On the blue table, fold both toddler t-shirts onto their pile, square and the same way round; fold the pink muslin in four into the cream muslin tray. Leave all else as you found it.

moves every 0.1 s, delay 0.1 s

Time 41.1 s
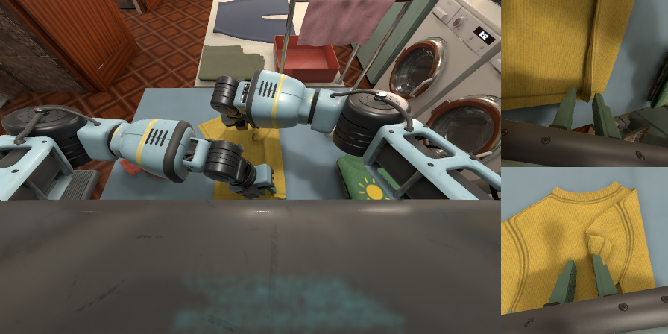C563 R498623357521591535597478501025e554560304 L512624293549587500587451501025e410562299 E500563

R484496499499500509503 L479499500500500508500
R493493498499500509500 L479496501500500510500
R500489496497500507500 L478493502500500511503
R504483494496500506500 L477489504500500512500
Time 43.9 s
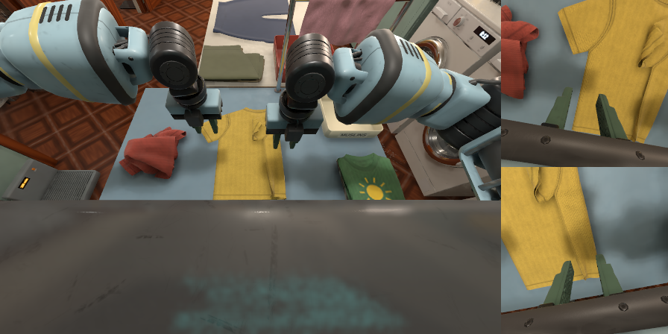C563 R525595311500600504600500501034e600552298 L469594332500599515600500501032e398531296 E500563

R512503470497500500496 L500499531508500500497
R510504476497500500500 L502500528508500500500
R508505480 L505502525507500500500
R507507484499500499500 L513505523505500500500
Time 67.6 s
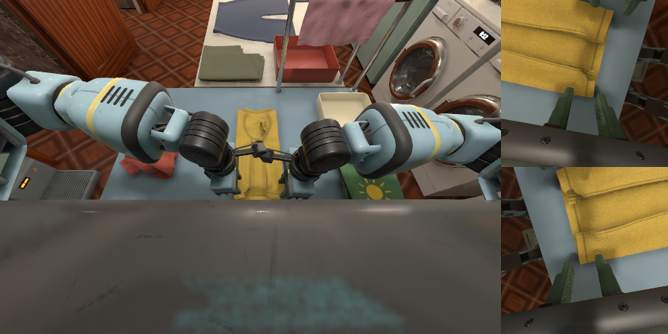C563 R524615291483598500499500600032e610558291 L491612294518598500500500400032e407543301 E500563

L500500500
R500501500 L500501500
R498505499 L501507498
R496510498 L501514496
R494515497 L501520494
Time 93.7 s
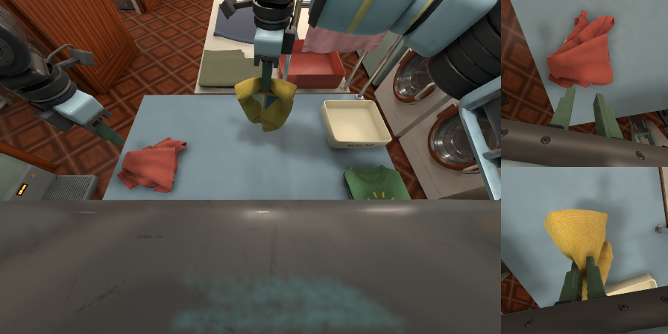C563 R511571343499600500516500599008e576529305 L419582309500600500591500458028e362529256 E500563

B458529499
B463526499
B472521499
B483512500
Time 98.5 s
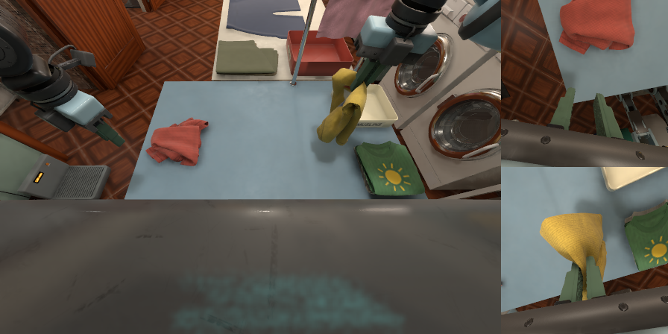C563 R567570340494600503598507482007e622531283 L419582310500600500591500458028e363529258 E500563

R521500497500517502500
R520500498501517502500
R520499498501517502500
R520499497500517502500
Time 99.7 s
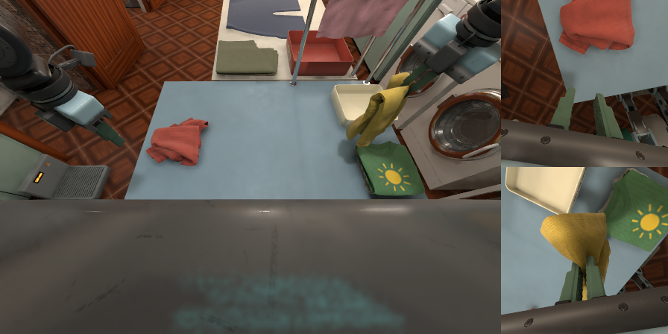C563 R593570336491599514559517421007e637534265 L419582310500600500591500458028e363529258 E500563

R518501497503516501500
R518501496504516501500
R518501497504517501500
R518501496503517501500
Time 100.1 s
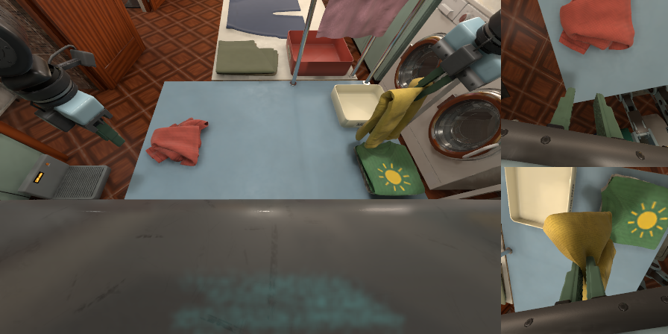C563 R602570334493597523536524410007e641535256 L419582310500600500591500458028e363529258 E500563

R517501497503516501500
R517501497503516502500
R517501496503516501500
R514501497503513501500
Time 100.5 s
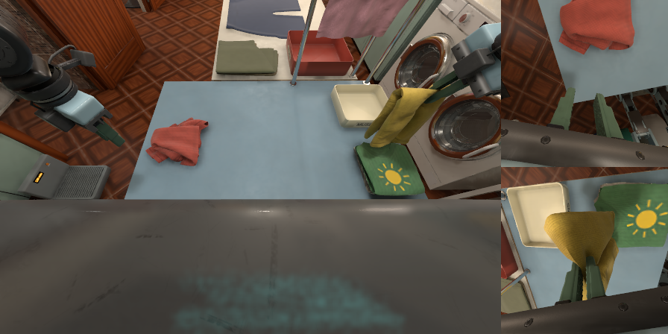C563 R608571333496596527515528405007e643536251 L419582310500600500591500458028e363529258 E500563

R510500498502509501500
R505500499501505500500
hold
hold
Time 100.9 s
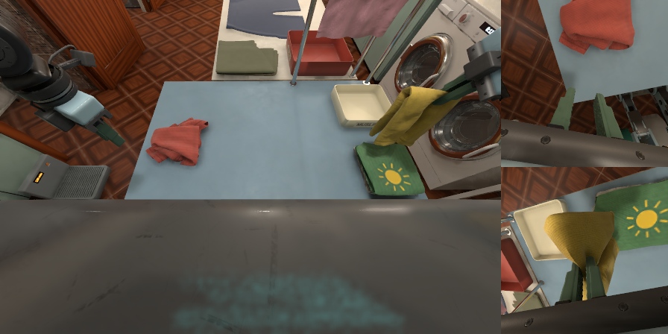C563 R613571332500595531501531405007e644536248 L419582310500600500591500458028e363529258 E500563

hold
hold
hold
hold
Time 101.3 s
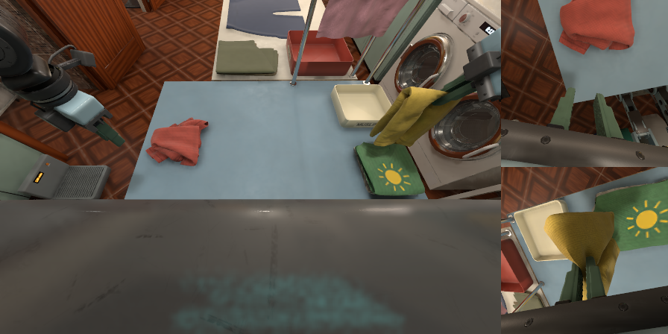C563 R613571332500595531501531405007e644536248 L419582310500600500591500458028e363529258 E500563

hold
hold
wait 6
R501501506501500501500
R501503513
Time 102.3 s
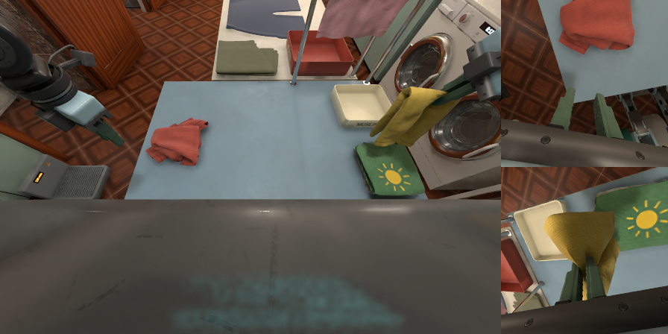C563 R613571332500595531501531405007e644537248 L419582310500600500591500458028e363529258 E500563

R502507518502501500500e497497511
R502510520503501500500
R502511517503500500500
R501513511503500500500
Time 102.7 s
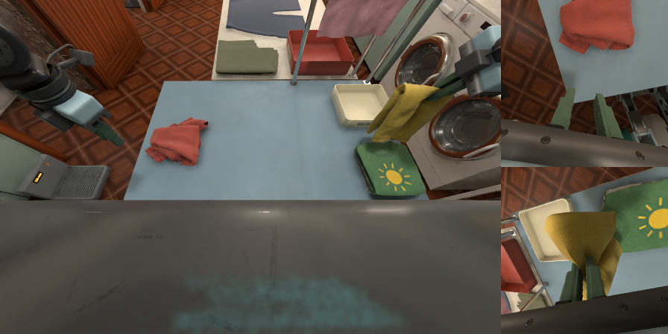C563 R614573339499594533501533406007e643535251 L419581309500600500591500458028e363529257 E500563

R501517504503500500500
R500519499503500500500
R500520496504500500500
R500519495504500500500
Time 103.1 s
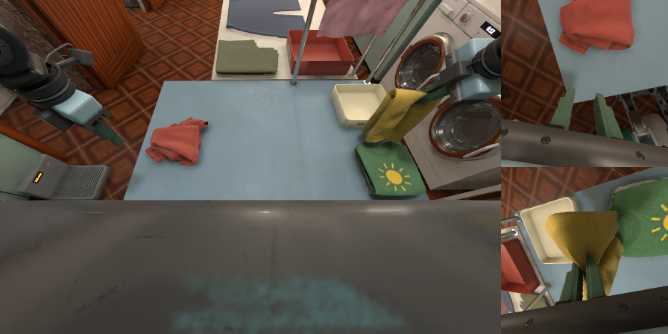C563 R614581341499593538501538407007e644538249 L419581309500600500591500458028e363529257 E500563

R500515492504501500500
R500510490504501501500
R500508486503500501500
R501507483503500500500
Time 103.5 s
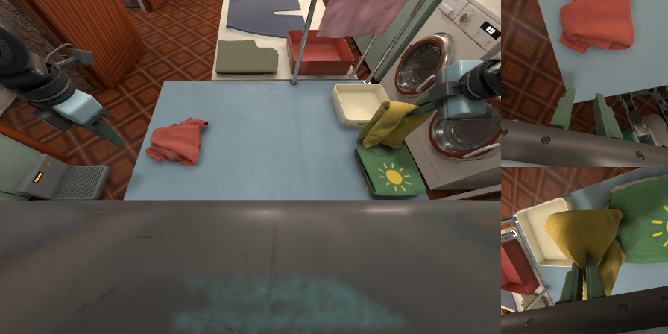C563 R614586338500590543501543410007e645539245 L419581309500600500591500458028e363529257 E500563

R500506479503500500500
R500504477503500500500
R500502480503500500500
R501501485
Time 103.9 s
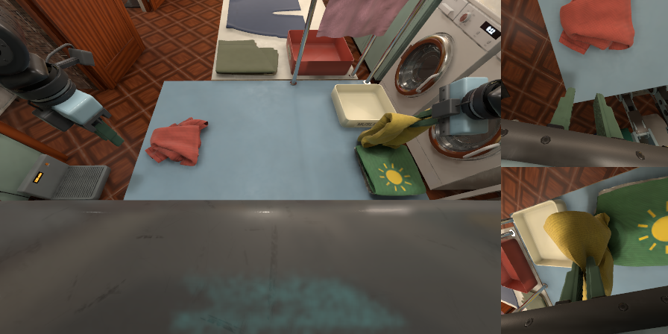C563 R614589330499588547501547412007e647539235 L419581309500600500591500458028e363529257 E500563

R500501492
R500500497
hold
hold
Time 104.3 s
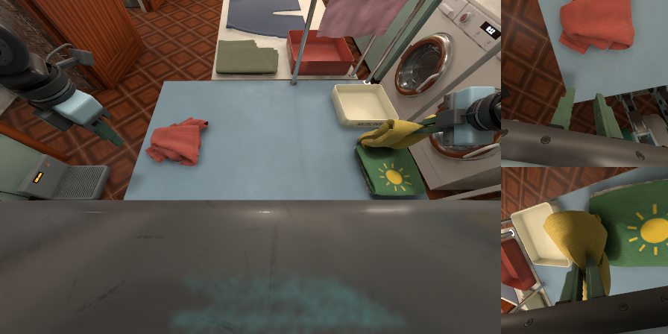C563 R614589325500588548501548412007e647539230 L419581309500600500591500458028e363529257 E500563

hold
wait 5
R500501496501500500500
R500503492502500500500
R500504486502500500500
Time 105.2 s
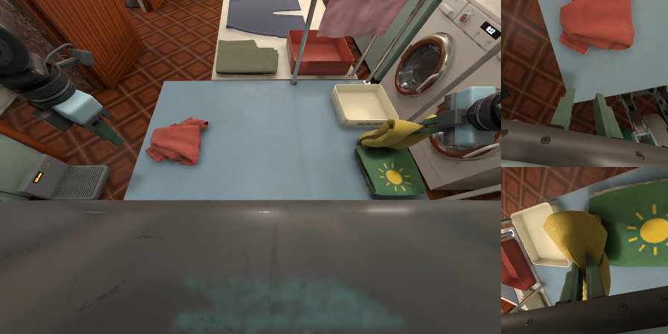C563 R614589324500587549501549413007e648539228 L419581309500600500591500458028e363529257 E500563

R500505483502500501500
R500507482502500501500
R501508483503500500500
R501508484503500500500
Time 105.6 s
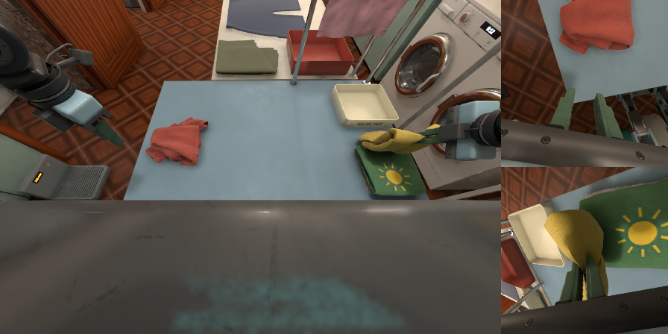C563 R614592318499586552501552414007e648538219 L419581309500600500591500458028e363529257 E500563

R500509484502500500500
R500510484502500500500
R500511485503500500500
R501512486503500500500e498501481
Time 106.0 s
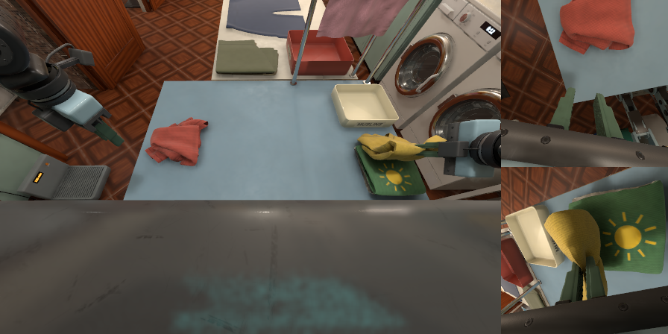C563 R614596311499584555501555416007e647537211 L419581309500600500591500458028e363529257 E500563

R500513486503500500500
R500514487503500500500
R500515488503501500500
R500515490503501500500
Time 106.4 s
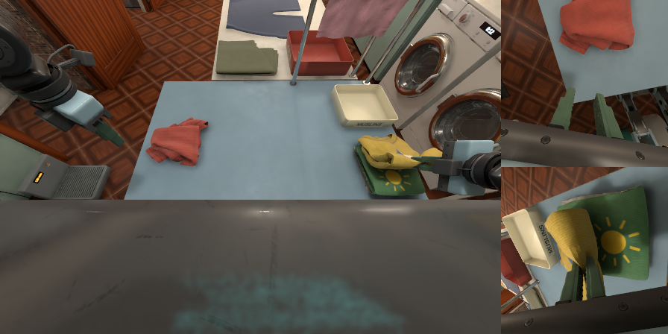C563 R614602305499581559501559419007e646537205 L419582310500600500591500458028e363529258 E500563

R500516491503500501500
R501517491503500501500
R501516492503500500500
R500513495503500500500
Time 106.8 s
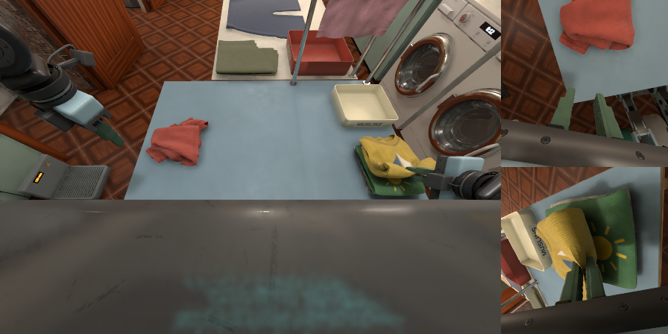C563 R614608302499579562500562421007e645537203 L419582310500600500591500458028e363529258 E500563

R500510497502500500500
R500506498
hold
hold
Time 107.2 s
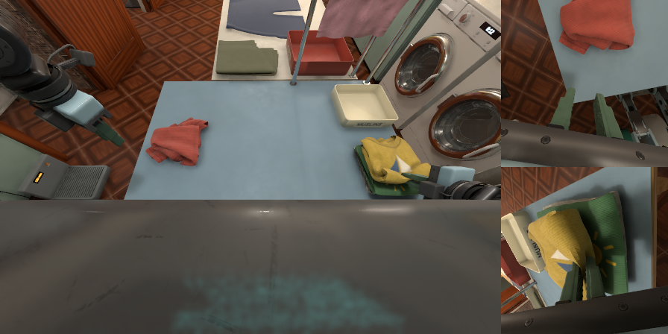C563 R614613300499577564501564423007e645538202 L419582310500600500591500458028e363529258 E500563

hold
R500504499
R500507497
R500507497
R501505497500500500504
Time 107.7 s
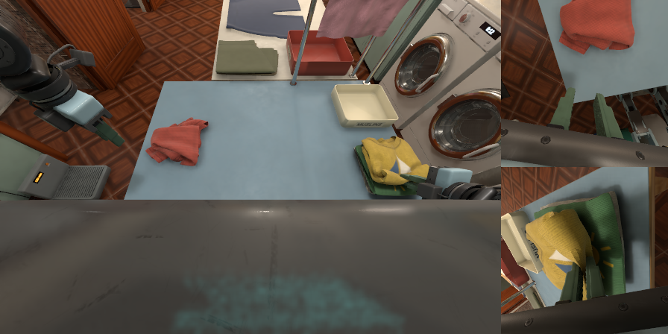C563 R614614299499577564501564423007e645538202 L419582310500600500591500458028e363529258 E500563

hold
R501501498499500500512
R500500499498500500500
R500499499498500500511
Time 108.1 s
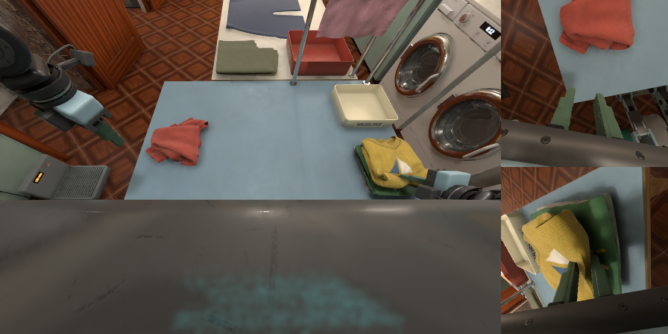C563 R614616298499577564501564423021e645538202 L419582310500600500591500458028e363529258 E500563

R499499499498500500500
R500501498498500500500
R500500497496500500500
R500500494493500500500
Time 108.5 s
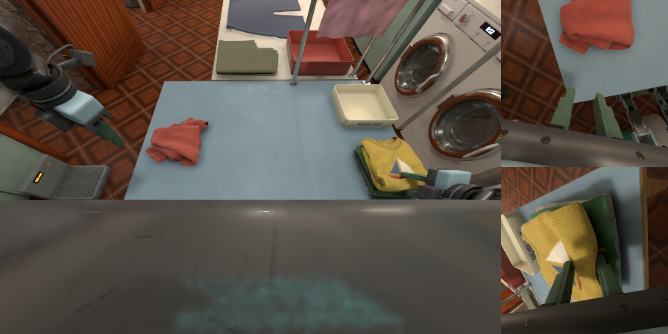C563 R614615298499579561501561421032e645537203 L419582310500600500591500458028e363529258 E500563

R500499490492500500500
R500499488492500500503
R500500487492500500500
R500500487492500500500
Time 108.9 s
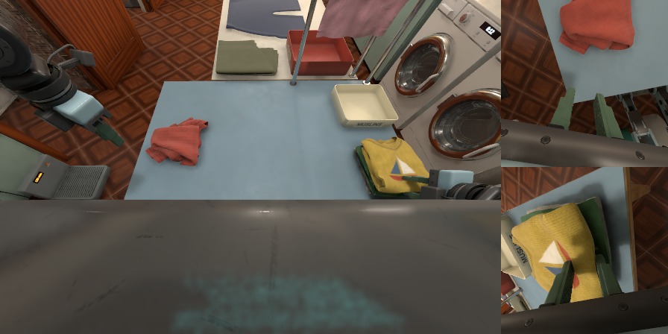C563 R614615294499586552501552414035e645535202 L419582310500600500591500458028e363529258 E500563

R500499486492500500497
R500499485491500500500
R500499484490500499500
R500498485490500499500e500500498
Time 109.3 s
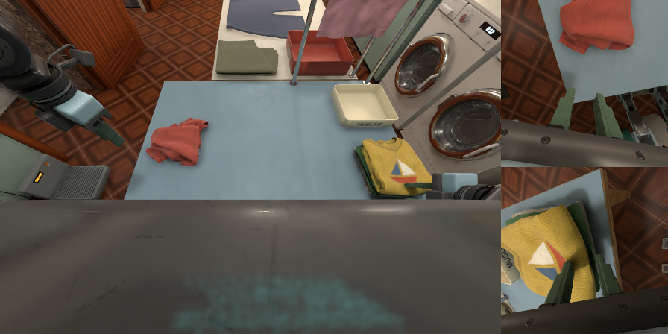C563 R614615287499591540501540409032e645533202 L419582310500600500591500458028e363529258 E500563

R500497488491500500500
R501496492491500500500
R500492496491500500500
R500486500492500500500
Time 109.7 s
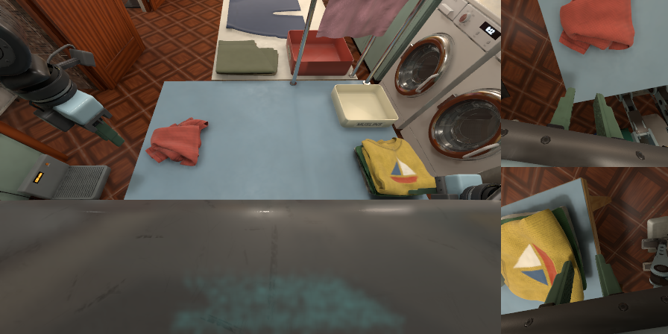C563 R615613283500596527501527404032e645533203 L419582310500600500591500458028e363529258 E500563

R500479502493500500500
R500476503494499500500
R499476506494496500500
R498477510495494500500
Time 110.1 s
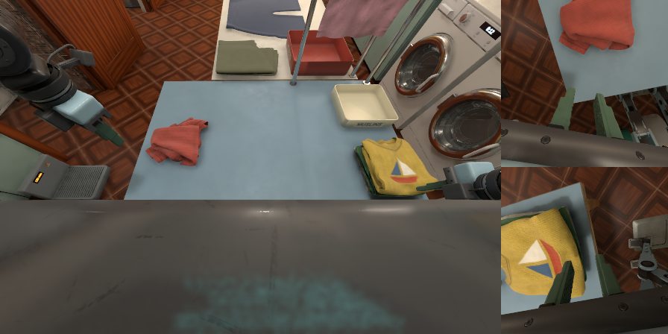C563 R615604284499598518502518402032e646534206 L419582310500600500591500458028e363529258 E500563

R495477518496493500500
R494477525496492499500
R492477532496492499500
R492478533497493500500
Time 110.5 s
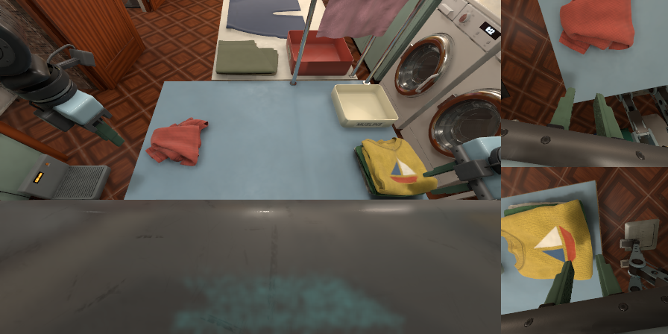C563 R612594292499599511513511402032e648536220 L419582310500600500591500458028e363529258 E500563

R494486521498495500500
R498495507
hold
hold
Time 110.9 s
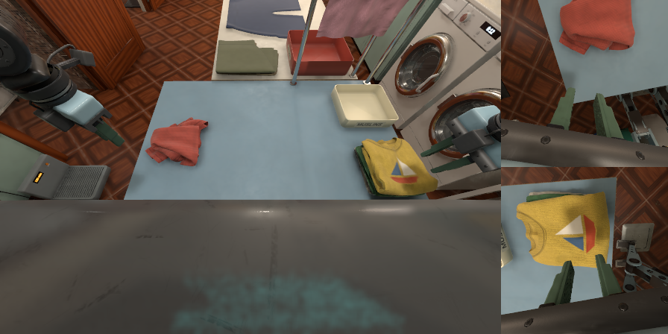C563 R610589299498600508519509402032e648538227 L419582310500600500591500458028e363529257 E500563

hold
hold
R500501500
R501501500
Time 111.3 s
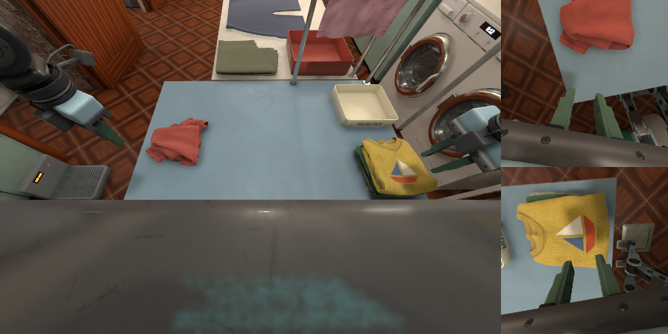C563 R611589299498600509519509402032e648537227 L419582310500600500591500458028e363529257 E500563

hold
hold
hold
R498498502500497500500 L500500502500504500500
